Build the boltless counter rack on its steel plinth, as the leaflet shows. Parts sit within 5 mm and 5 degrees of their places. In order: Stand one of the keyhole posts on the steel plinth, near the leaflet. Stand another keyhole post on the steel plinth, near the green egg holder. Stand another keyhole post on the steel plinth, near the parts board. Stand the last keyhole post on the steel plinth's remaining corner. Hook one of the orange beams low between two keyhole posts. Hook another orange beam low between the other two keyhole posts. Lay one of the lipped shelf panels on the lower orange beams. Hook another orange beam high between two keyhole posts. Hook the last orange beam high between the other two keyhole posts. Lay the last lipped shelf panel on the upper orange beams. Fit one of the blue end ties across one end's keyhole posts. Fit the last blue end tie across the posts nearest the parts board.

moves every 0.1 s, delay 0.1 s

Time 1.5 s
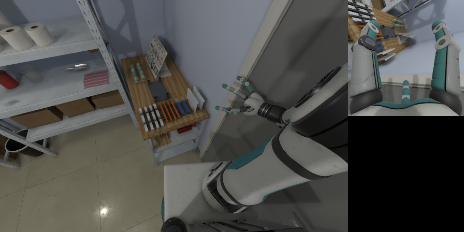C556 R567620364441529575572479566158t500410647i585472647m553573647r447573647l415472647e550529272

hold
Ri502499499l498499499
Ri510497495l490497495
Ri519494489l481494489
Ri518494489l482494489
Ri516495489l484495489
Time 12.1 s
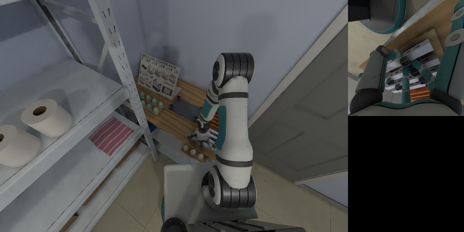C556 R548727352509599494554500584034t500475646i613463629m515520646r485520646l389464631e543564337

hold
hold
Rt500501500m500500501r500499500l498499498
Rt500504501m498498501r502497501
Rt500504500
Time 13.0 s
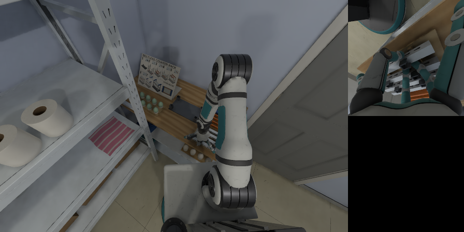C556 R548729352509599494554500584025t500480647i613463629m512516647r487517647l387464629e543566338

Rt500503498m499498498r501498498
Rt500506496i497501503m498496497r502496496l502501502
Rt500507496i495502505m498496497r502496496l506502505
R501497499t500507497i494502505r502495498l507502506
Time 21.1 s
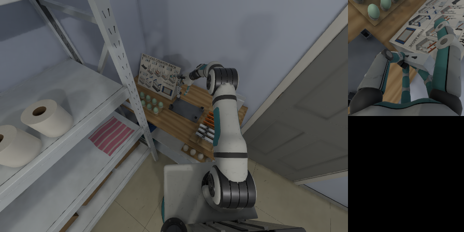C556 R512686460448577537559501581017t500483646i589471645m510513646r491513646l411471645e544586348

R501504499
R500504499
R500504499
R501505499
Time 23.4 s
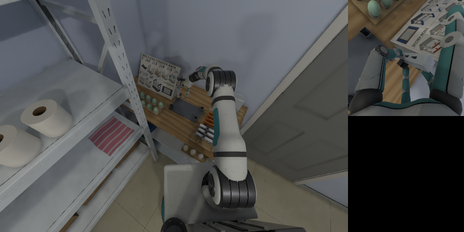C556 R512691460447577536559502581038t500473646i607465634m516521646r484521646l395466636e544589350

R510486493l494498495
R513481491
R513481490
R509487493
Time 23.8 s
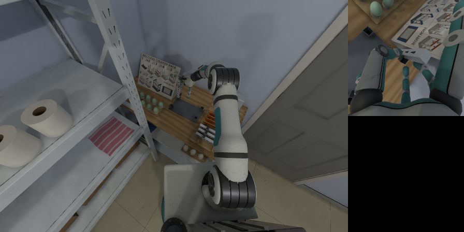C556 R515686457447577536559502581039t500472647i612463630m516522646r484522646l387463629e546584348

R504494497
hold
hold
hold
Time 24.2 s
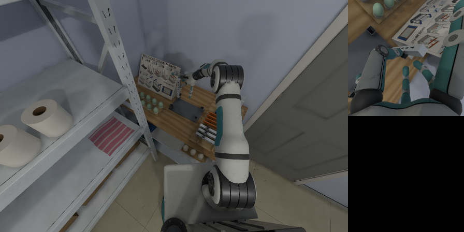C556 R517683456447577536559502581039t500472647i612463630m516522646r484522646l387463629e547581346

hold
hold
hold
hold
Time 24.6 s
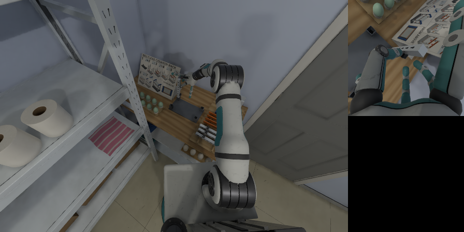C556 R517683456447577536559502581039t500472647i612463630m516522646r484522646l387463629e547581346

hold
R507504486499502494500t500501500
R514509471497503488500
R519511456496504484500t500506497i499501501m497496498r503497498l502501502
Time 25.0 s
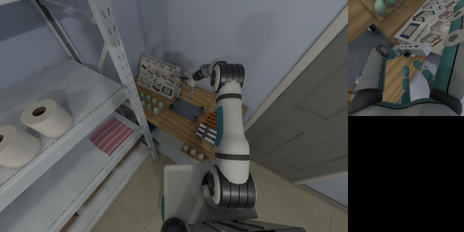C556 R519685452453580536560500580038t500473647i612463630m516522646r484522646l387463629e546579345

R523513448496504481500t500501500i501500499m500499500r501500500l501500500
R525514444496505482500t500502500i501500500m499499500r501499500
R526515443496505485500t500506498i497501502m497496498r503496498l503501502
R525516443495504487500t500514493i494502505m493491495r507490495l504502504
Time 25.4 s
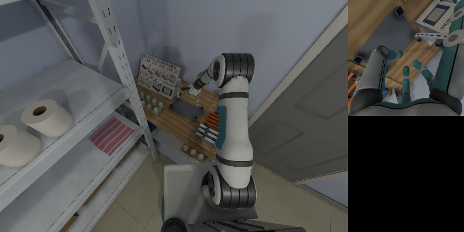C556 R529691431476591534564488576034t500476646i613463629m515520646r485521646l389464630e544564337

R524516443494503489500t500498501i500500499m501502501r499501501l498500499
R523517442493500490500i507498494m503504503r497503503l497499498
R522518442491498491500i509497492
R521517442490497492500
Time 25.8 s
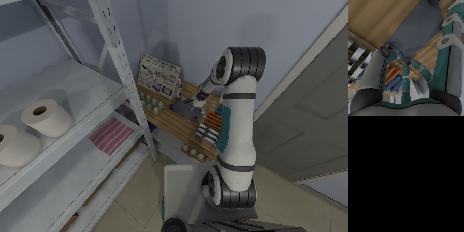C556 R539698407492596526563485576031t500477646i609465633m514519646r486519646l387464629e544556330

R521515442489496492500i502499497
R521513441488496493500i500499500
R520512441487496493500
R519514443486497494500
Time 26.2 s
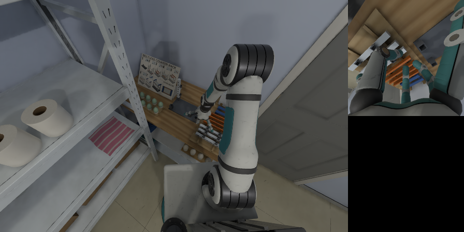C556 R548705382501599511558491581034t500475647i613463629m515520647r485520647l387463629e545553327

R517518448487498494500i500501500
R513521462491499496500
R507522479495500498500
R503514491
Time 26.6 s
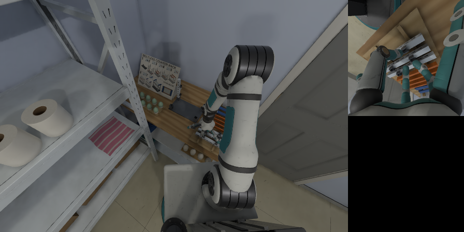C556 R554712364507600496555499584034t500475647i613464629m515520647r485520647l387463629e547554329

R501505497499500499500
hold
hold
hold
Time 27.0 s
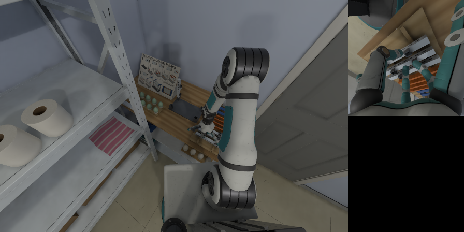C556 R554716361509599494555500584034t500475647i613464629m515520647r485520647l387463629e547557331

hold
hold
R501499500
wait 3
R501512501
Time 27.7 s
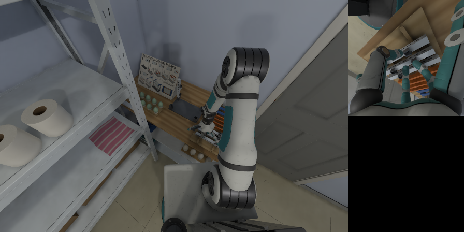C556 R554716362509599494555500584034t500475647i613464629m515520647r485520647l387463629e547557331

R501523502500501500500
R501524502
R501519501501501500500
R501516499
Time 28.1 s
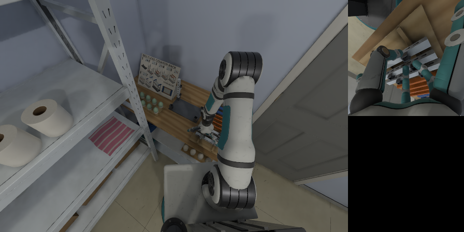C556 R555723363509599494556501583034t500475647i613464629m515520647r485520647l387463629e547563336

R500513499
R500508499
hold
hold
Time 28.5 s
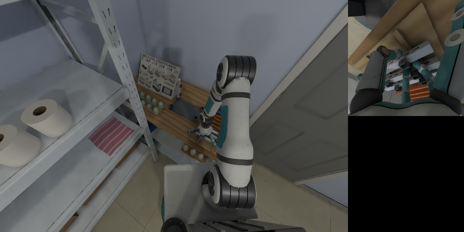C556 R555729363509599494556500583033t500475647i613464629m514519646r485520647l387463629e548568340

Rt500502500m500500501r501499500
Rt500505500m498497500r503496500
hold
Rt500505500m497497500r503496500
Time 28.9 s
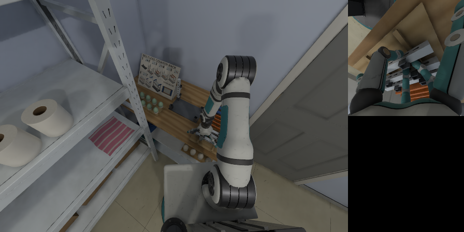C556 R555729363509599495556499583030t500477647i613464629m514518646r486519647l387463629e548568340

Rt500505500m497497500r503496500
Rt500505500m497497500r503496500
Rt500501500m500499500r501499500
Rt500504497i498500502m499497498r502497497l501500501
R501498499t500506496i495501505m498496497r503495496l504501504
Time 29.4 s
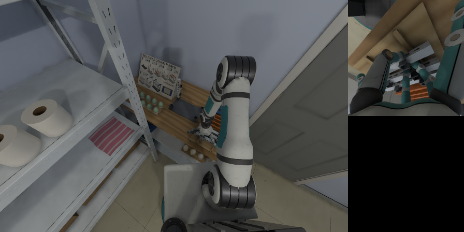C556 R555729363509599494556500583021t500482648i613464629m511515647r489515648l387463629e548568340

R503488498i494502505l507502506
R506477496i494502505m497496498r502495498l507503506
R508472493i494502505l506502505
R510470492i494502505m499496499l506502505
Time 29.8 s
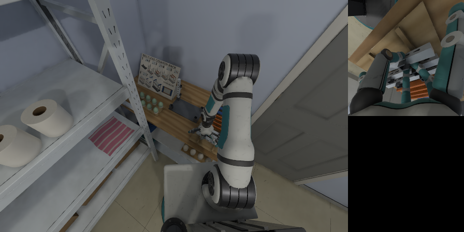C556 R556724362509599494556500583020t500482646i607465634m510515646r490515646l393465634e548564337

R514465490t500506497i494502505l506502504
R519462488i495502504m500496499r501495498l503501502
R520466486i498501501
R518474487i501500499l503501501
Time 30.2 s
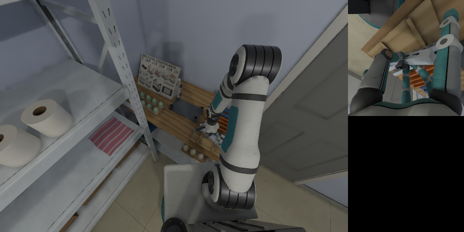C556 R561710358509599495556500583019t500482646i601467639m509514646r490515646l400468640e551552326

R511485492
Ri498500501m500496498r500495498l504501502
Ri496501502l504501503
hold
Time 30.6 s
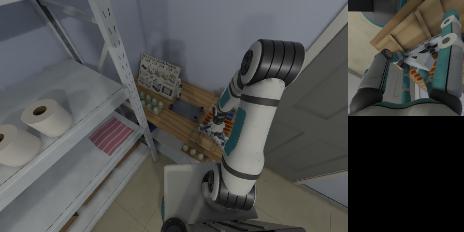C556 R566703355508599494556500583019t500482646i601467639m510514646r490514646l403468641e553547319

R501497499t500508496i497501502m499494498r501494497l502501501
R501486499t500514493i498501501m496490495r504490495l500500499
R501474499t500520488i496501502m493486491r507486491l500500499
R500466499i496501502r507486491l502501501
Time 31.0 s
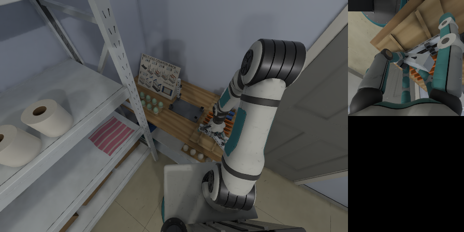C556 R566701355509599494556500583018t500483646i597469641m510514646r490513646l406469643e553546317

R498465501500500501500i495501502m494487492l504501502
R488466514501503503500i496501502
R476469527501506506500m495487493r506486492l503501502
R466477538502507510500
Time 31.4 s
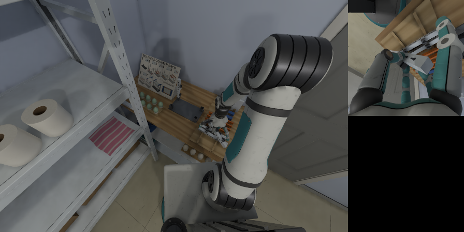C556 R564687358507600495557500582017t500483646i591470644m509513645r491513646l409470644e550539307

R461486543503507512500
R459490545503506513500
R458490545504505514500i499501501m495486493
R459489545505503514500
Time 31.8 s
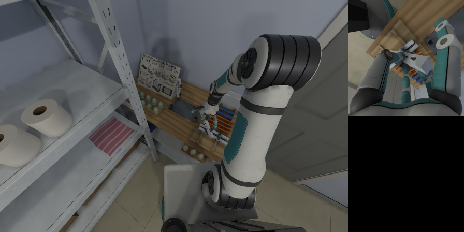C556 R550680373493600498564506577017t500483646i590470645m509513645r491513646l410471645e547540309

R460490545507501514500
R460492546510499513500
R460495547512498512500
R460498547513497511500
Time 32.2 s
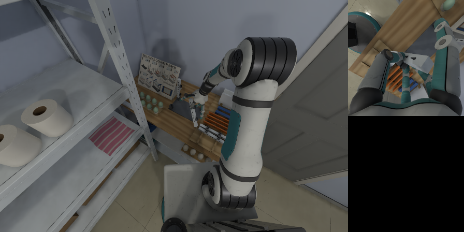C556 R529675395472596508564512576016t500483646i589471645m509513646r491513646l410471645e545544317

R461499547513497510500
R463497545513497510500t500520488m496486492r505486492
R466495541513497509500
R472494534511498508500
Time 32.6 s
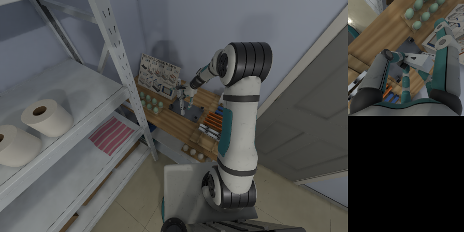C556 R511674416458588523559508580016t500483646i589471645m509513646r491513646l410471645e541551325

R477495528509498507500
R480498524508498506500
R482502521507498506500
R487510516506499505500
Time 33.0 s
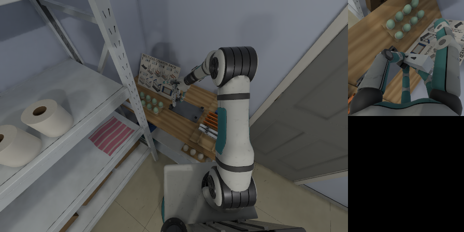C556 R500672429448579532555502583016t500483646i589471645m509513646r491513646l410471645e538557331

R492515510504500503500m497485492r504486492
R497511504502500502500
hold
R502499499
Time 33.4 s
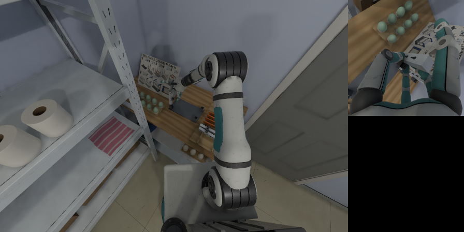C556 R495677434444575536554500584016t500483646i589471645m509513646r491512646l410471645e537563335

hold
hold
Rt500520487r503486493
hold
hold
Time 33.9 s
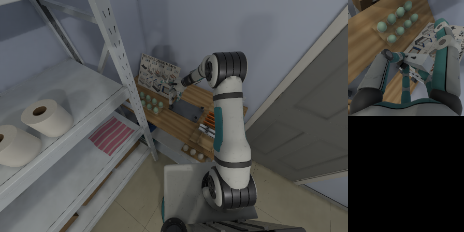C556 R495677435444574536554500584016t500483646i589471645m509513646r491512646l410471645e537563335

hold
hold
R501498498
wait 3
R502499498
R503501497500502500500
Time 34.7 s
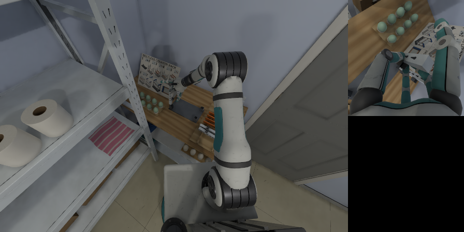C556 R495677434444574536554500584016t500483646i589471645m509513646r491512646l410471645e537563335

R504502497500503500500
R504503496500503500500
R504503496500503500500m498485492r502486493
R503503497
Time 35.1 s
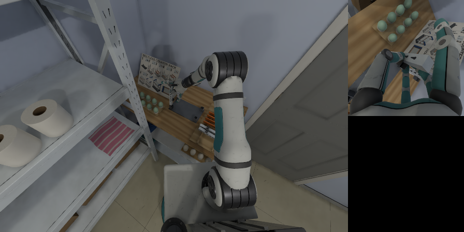C556 R496679433445574538558500582016t500483646i589471645m509513646r491512646l410471645e537562335

R502504498
R501505499
R501504499
R500504500
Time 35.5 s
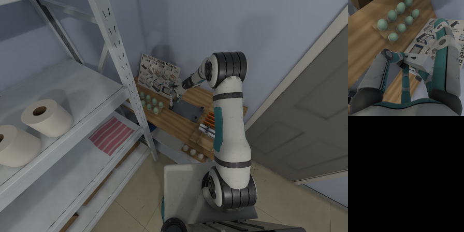C556 R497681433446575539559500581017t500483646i589471645m509513645r490512646l410471645e537563336

R500504500499500499500
R499503501
R499503501499500499500
R500504501499501499500
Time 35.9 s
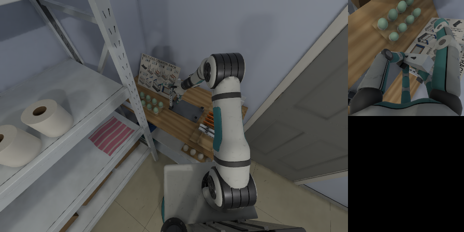C556 R496683434446575538558501581017t500483646i589471645m509513645r490512646l410471645e537564337

R500504500
R500503500499500499500
R500503500t500521487m499485493r501486494
R500504500
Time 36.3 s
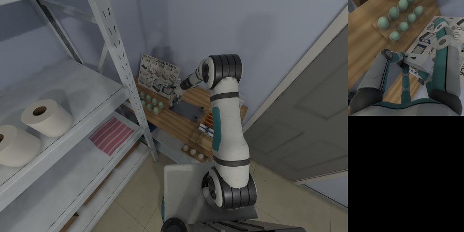C556 R495685434448577537559501581017t500483646i589471645m509513645r490512646l410471645e536566338

R501505499
R501505499
R502504498
R501504498
